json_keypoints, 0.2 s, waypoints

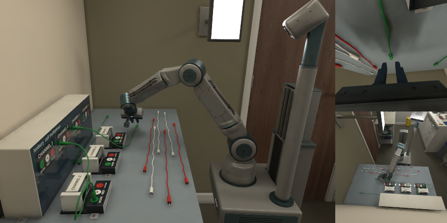R 579 -284 55, -2 -71 -70, 100 -2 0, 20. Base. Camera 344 945 530, 4 -95 -32, -100 -5 2
{"arm": {"points": [581.7, -199.0, 139.8, 559.5, -283.8, 55.4, 599.3, -284.7, 55.3]}, "base": [0.0, 0.0, 0.000]}

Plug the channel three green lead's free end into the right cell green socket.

{"arm": {"points": [581.8, -212.0, 128.7, 559.7, -296.8, 44.3, 599.5, -297.7, 44.2]}, "base": [-0.1, 0.0, 0.000]}
